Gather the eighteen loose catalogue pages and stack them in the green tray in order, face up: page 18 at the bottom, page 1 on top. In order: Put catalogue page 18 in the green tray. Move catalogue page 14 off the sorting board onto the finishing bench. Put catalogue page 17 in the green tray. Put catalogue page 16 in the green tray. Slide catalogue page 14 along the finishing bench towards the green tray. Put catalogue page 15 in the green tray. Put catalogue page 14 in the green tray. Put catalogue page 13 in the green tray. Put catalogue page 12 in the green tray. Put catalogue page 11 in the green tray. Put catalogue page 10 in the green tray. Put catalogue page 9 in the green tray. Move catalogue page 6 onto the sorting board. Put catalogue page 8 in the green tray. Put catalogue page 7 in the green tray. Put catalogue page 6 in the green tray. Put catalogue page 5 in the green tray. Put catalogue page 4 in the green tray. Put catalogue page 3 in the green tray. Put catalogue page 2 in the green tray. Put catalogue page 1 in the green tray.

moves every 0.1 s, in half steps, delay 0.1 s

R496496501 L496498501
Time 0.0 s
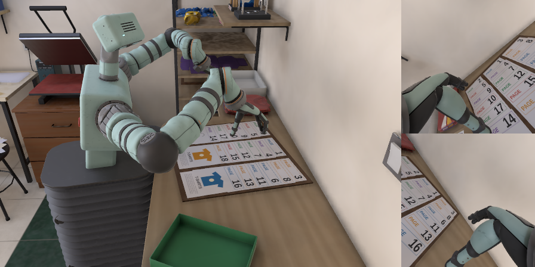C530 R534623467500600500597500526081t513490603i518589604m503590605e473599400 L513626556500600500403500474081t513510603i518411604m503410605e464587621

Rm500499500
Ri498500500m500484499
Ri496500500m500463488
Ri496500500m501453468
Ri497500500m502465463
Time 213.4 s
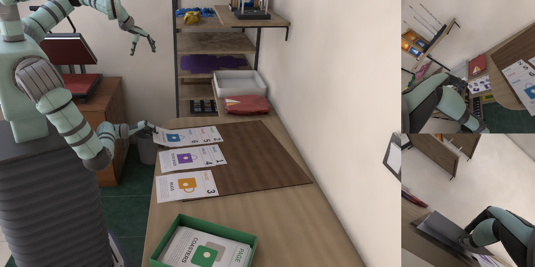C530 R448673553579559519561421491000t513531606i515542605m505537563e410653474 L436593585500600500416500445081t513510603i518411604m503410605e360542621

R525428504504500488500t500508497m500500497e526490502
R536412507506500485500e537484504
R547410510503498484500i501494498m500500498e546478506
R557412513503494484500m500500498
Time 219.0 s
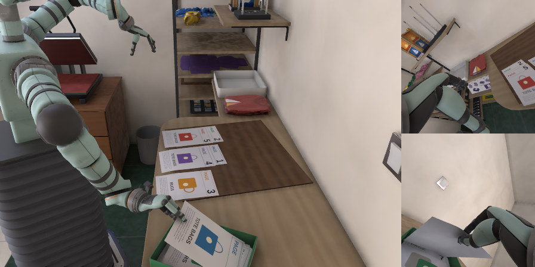C530 R485657405575559471545422457000t512531606i514542605m505537558e422584402 L436593585500600500416500445081t513510603i518411604m503410605e360542621

R495550504506500517500
R494524502505500509500
R496504501
hold
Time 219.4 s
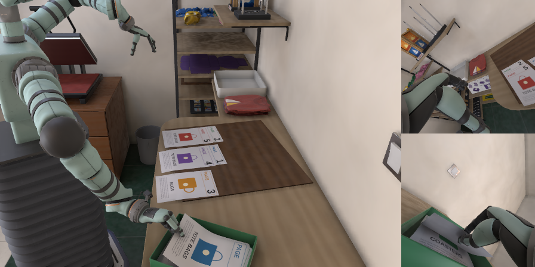C530 R484669406567569474555430454000t512531606i514542605m505537558e422590402 L436593585500600500416500445081t513510603i518411604m503410605e359542621

hold
hold
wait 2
R496494501
hold
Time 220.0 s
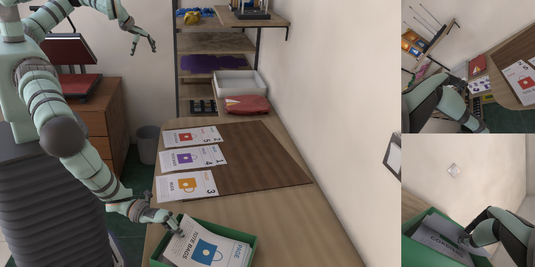C530 R484669406567570475555430454000t512531606i514542605m505537558e422590402 L436593585500600500416500445081t513510603i518411604m503410605e359542621

R498496501
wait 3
R496494501t500503499i500499500m500500501
R496492501t500493499i499511501m500500503
R491490503t500486499i498520500m500500504
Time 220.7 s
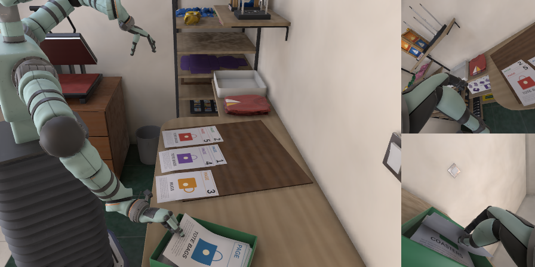C530 R484669406567570475555430454000t512530606i514542605m505537559e422590402 L436593585500600500416500445081t513510603i518411604m503410605e359542621

R465484514t500485499i499520500
R437478527i499514498
R440476547i500507499
R457476567
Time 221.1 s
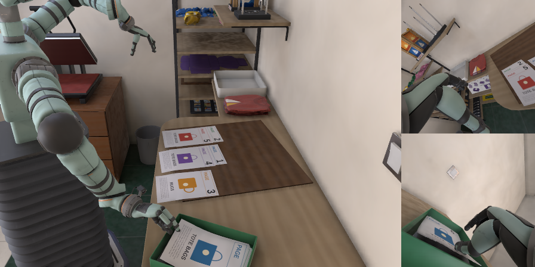C530 R477666409567570475555430454019t512517604i513561606m505537562e421587401 L436593585500600500416500445081t513510603i518411604m503410605e359542621

R480484587498494501500
R497492600500486500500
R506494612500482500500
R505494623500482500500
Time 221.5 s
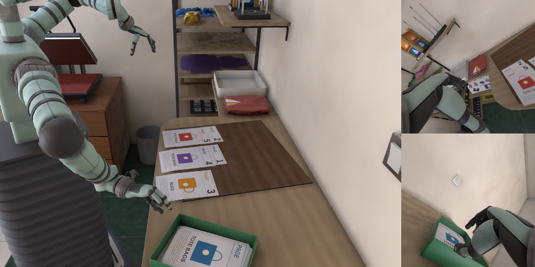C530 R471663427568570478557430457022t512515604i513563605m505537562e422592402 L436593585500600500416500445081t513510603i518411604m503410605e359542621

R504496627502480499500e513568527
R505496629501480497500
R505494629500480500500
R505496629500478500500
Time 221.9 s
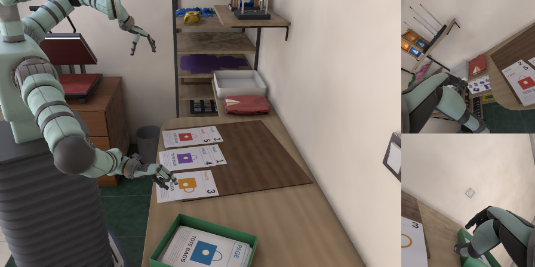C530 R473663455571570487562430465023t512515604i513563605m505537562e424608408 L436593585500600500416500445081t513510603i518411604m503410605e359542621

R505496629500478500500
R505498629500480500500e523562568
R505500629502480499500
R505502629502480499500
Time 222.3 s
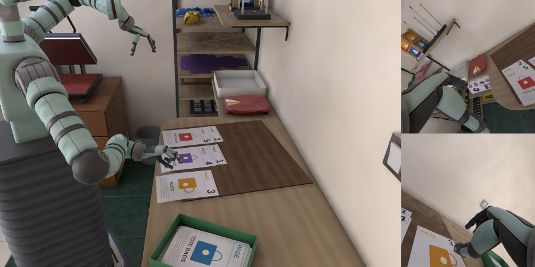C530 R475663484571570497567431475023t512515604i513563605m505537562e427624421 L436593585500600500416500445081t513510603i518411604m503410605e360542621

R504504627501478502500
R505506629501478502500
R505510629500480500500e525524593
R504514627500480500500e523516596
